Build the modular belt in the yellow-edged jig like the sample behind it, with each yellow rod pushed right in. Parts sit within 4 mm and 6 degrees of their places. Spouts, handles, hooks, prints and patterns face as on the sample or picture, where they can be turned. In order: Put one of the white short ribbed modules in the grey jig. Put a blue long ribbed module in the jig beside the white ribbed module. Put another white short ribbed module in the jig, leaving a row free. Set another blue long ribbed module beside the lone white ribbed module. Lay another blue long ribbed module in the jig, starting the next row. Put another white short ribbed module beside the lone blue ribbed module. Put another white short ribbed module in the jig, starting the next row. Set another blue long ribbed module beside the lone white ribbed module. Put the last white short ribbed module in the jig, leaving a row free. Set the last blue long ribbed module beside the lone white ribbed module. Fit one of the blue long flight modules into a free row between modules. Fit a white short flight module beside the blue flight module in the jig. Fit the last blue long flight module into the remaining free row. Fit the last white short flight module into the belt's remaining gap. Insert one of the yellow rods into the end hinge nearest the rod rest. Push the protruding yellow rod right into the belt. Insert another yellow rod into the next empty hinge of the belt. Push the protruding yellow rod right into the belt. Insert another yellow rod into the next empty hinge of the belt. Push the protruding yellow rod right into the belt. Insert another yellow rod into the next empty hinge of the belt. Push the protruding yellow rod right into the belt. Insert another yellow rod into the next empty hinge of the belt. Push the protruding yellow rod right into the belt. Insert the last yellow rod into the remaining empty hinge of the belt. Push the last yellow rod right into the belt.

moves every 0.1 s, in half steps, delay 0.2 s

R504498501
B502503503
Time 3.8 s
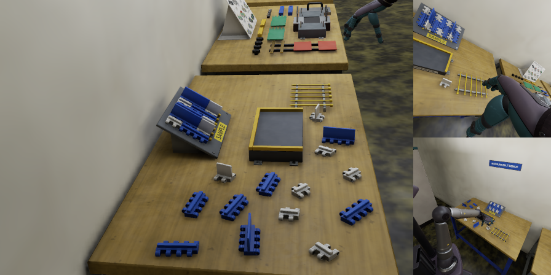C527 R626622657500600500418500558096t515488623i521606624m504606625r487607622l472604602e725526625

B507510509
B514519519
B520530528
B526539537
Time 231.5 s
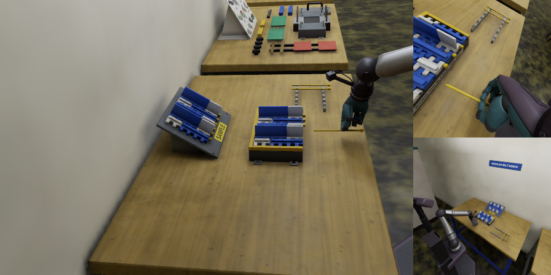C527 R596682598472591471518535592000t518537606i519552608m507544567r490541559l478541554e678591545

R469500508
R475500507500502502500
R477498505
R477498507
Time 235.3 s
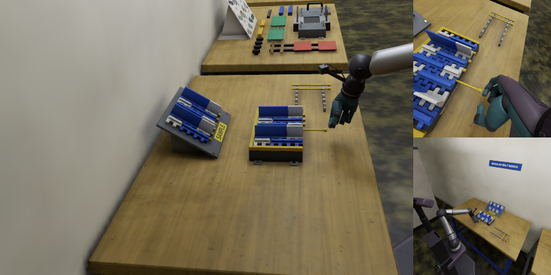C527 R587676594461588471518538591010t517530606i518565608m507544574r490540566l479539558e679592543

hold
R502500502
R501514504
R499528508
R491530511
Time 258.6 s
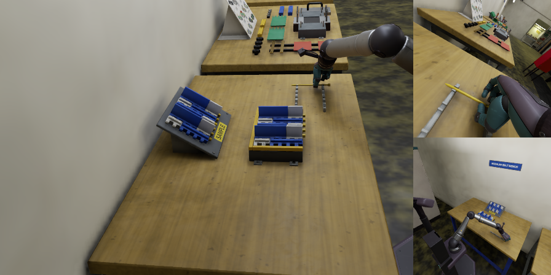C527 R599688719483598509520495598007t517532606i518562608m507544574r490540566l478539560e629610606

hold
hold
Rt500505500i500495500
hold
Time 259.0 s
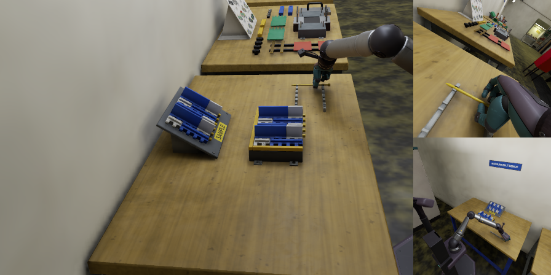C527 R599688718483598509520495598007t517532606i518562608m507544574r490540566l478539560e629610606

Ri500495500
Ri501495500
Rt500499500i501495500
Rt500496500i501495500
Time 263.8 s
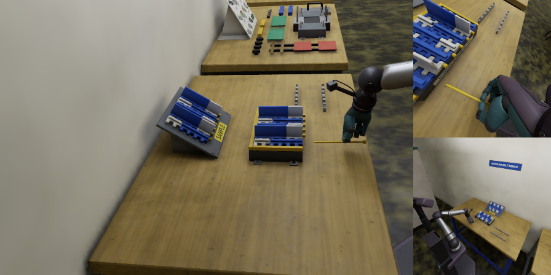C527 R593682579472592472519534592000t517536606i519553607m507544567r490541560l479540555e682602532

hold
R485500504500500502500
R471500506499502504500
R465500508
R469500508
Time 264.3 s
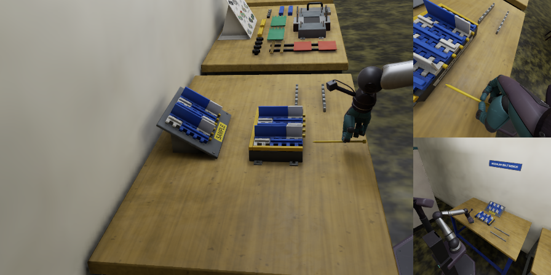C527 R591682580472592472519534592000t517536606i519553607m507544567r490541560l479540555e680602532

R475498507
R479498507
R477498507
R477500507
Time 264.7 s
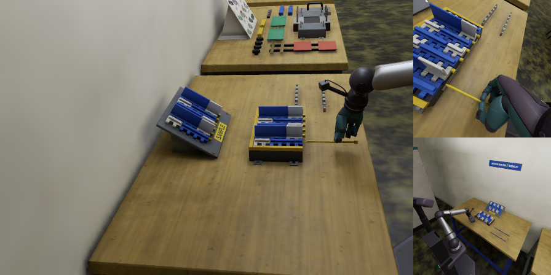C527 R586682581470591472519535592000t517536606i519553607m507544567r490541560l479540555e675604532

R483500506
R492498503
hold
hold
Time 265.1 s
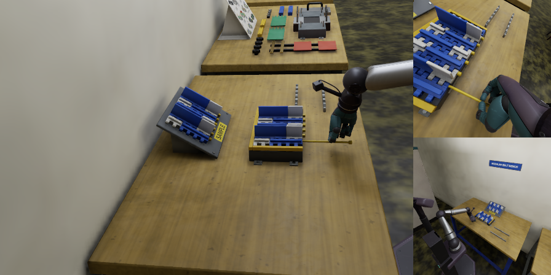C527 R582682582471591472519535592000t517536606i519553607m507544567r490541560l479540555e672605533

hold
R496500503t501503499i501496498
R485500504t501507497i501493496
R469498508t502511495i503489493m500500499r500501498l500501498
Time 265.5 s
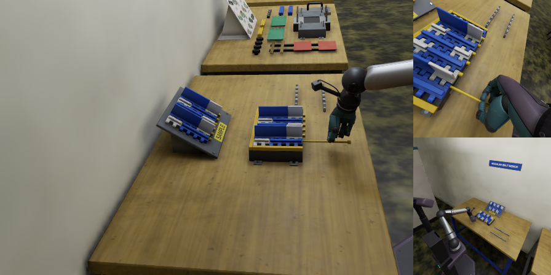C527 R582682581470591472519535592000t517536606i519553607m507544567r490541560l479540555e672605533

R452498510t502512494m500500497
R438498514i503488492r500501497l500501498
R429500515l500501498
R438498514m500501498e444526513
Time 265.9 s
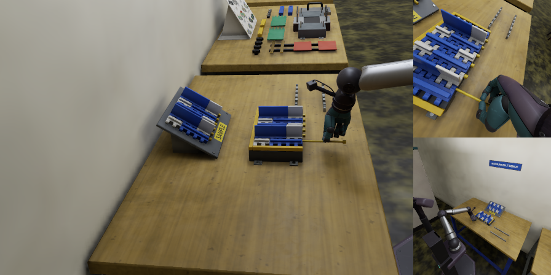C527 R575682582470591472519535592000t517538605i519553608m507544565r490542558l478541553e665607535

R452498510
R473500505
hold
R498500502
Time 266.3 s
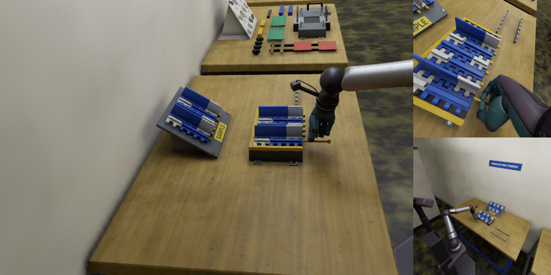C527 R565682584471591472519534592000t517538605i519553608m507545563r490542557l478542551e657610537

hold
hold
R500498500t501508496i502490493r500501499
R500498498t501503499i501497498r500500499
Rt500499500i500501500r500499500
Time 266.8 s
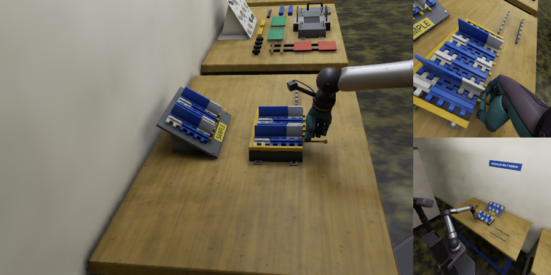C527 R564682585470591472520535592000t517538605i519553608m507545563r490542557l478542551e656611537

R499498496t500496500i499503500r500500501
Rt500494502i499505500
R502496500t500491501i499513500m500499505r500498503l501498503
R505482507t500495501i498513500m500499506r500498506l500499503
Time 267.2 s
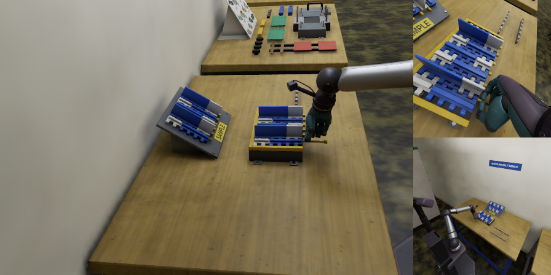C527 R564682584470591472520535592001t517535606i519556608m507545563r490543557l478542551e656611537

R515470510500500502500i498512500m500500506l500499504
R546468490499500506500i499506499m499500506l500499502
R579476464499502510500i500502499m499500505r500500502l501498504
R604482443498502514500i500496500m500499504r500500502e626470460
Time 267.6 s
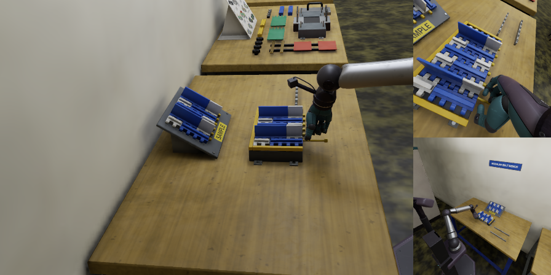C527 R566678584469591472519535592013t517530607i517569608m507544570r490540562l478540555e659608537

R604486441498504514500l501499504
R574492459499502510500i500496501m500500501r500500502l500500502
Ri500498500
hold
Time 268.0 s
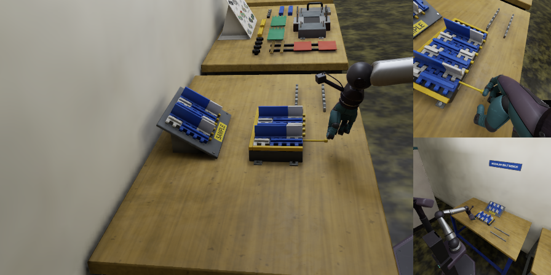C527 R583676575461588471518537591011t517529607i517566608m506543574r490540565l479539559e681603531

Ri500499500
hold
R502502502r500500501
R503516508
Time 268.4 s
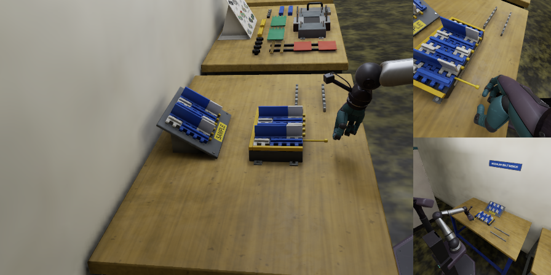C527 R584676574461588472518537591010t517530607i517565608m506544574r490540565l479539559e682603531

R502530516
R492530517
R478520513
R457508509
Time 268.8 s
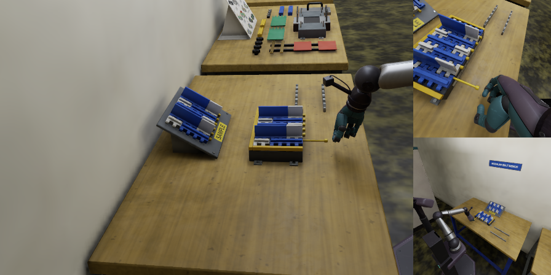C527 R583680576461588471518537591010t517530607i517565608m506544574r490540566l479539559e680604531

R440502508
R431500507
R428498509
R436498508
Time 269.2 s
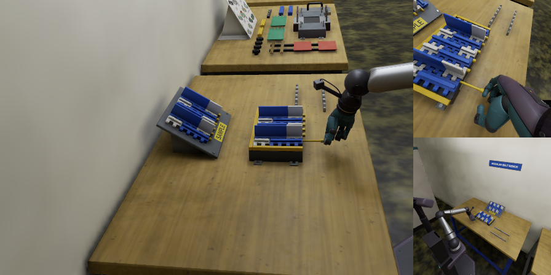C527 R574681577461588472518537591010t517530607i517565608m506544574r490540566l479539559e671606532

R447498507
R463500505
R477498505
R489498505
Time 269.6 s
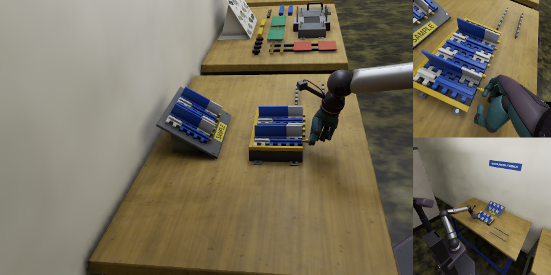C527 R564681578461588472518537591010t517530607i517565608m506544574r490540566l479539559e662609534

hold
hold
R512494498i500499500
R527484495i500498499e526492489
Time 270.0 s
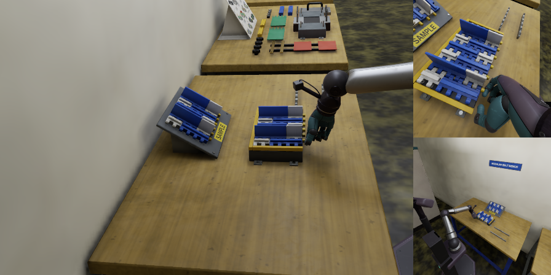C527 R563681579461588472518537591010t517530607i517565608m506544574r490540566l479539559e661610534

R529452496
R522418499i500499500
R518388498
R523378497i500501500
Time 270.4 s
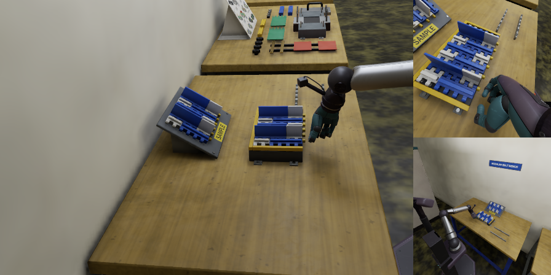C527 R566674578461588472518537591009t517530607i518564607m506544574r490540566l479539559e666607534

R543392493
R562416490e564468504
R564454488
R554484491
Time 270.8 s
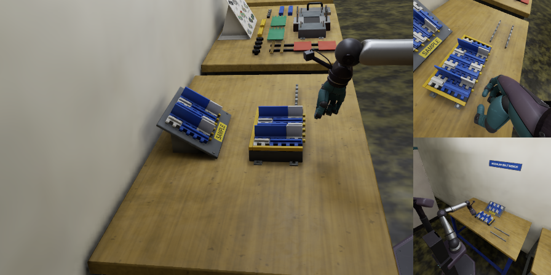C527 R573655577461588472518537591010t517530607i518565607m506544574r490540566l479539559e674599537

R533500496
hold
hold
hold
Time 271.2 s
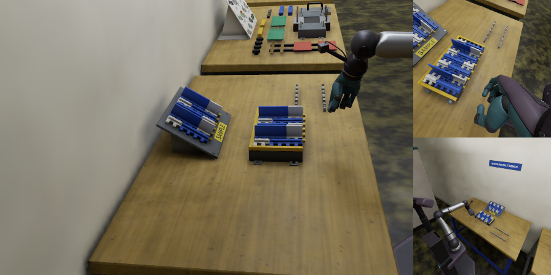C527 R579653575461588471518537591010t517530607i518565607m506544574r490540566l479539559e681598536

hold
hold
hold
hold
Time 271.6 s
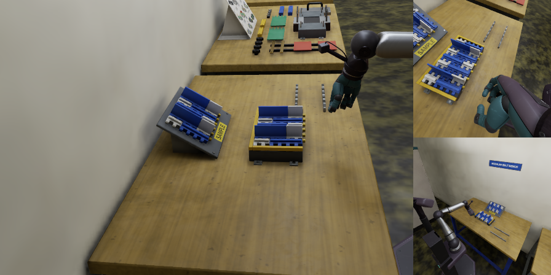C527 R580653575461588471518537591010t517530607i518565607m506544574r490540566l479539559e681598536

hold
hold
hold
hold
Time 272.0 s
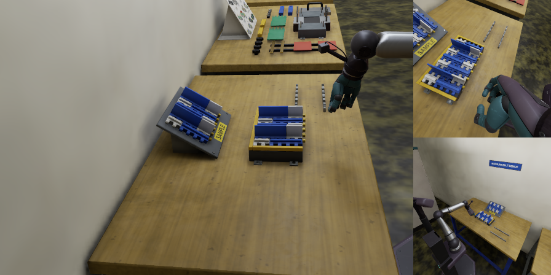C527 R580653575461588471518537591010t517530607i518565607m506544574r490540566l479539559e681598536

done
